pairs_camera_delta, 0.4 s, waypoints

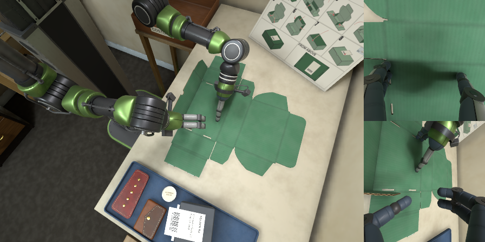R 46 10 616, 76 9 65, 65 -7 -75, 45, tips 0 -31 130, 12 31 130, -12 31 131. L 180 -73 756, 19 40 90, -46 84 -28, 126, tips 0 75 146, 12 -75 147, -12 -74 147. Base. Camera 706, -9 -37 -93

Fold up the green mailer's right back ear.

R: position x=+41 y=+62 z=+2 rotation rx=+25.1 ry=-3.0 rz=+40.3 grip=-1 thumb thumb_x=+0 thumb_y=+0 thumb_z=-1 index index_x=+0 index_y=+0 index_z=+0 middle middle_x=+0 middle_y=+1 middle_z=+0 | L: position x=-3 y=+4 z=+14 rotation rx=-0.2 ry=-0.5 rz=+0.8 grip=-9 thumb thumb_x=+0 thumb_y=-5 thumb_z=+1 index index_x=+0 index_y=+1 index_z=+0 middle middle_x=+0 middle_y=+24 middle_z=+6 | base forward=+0 left=+0 turn_left=+0.0
